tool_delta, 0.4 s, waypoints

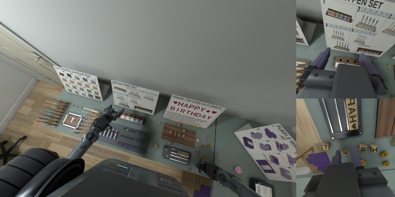R 409 947 -256, -3 100 -3, 26 3 96, 33. L -250 777 173, 18 74 65, 96 0 -26, 94. Base. Camera 1005, 0 95 31, 100 0 0

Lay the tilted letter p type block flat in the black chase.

R582532486526498500500 L500499500
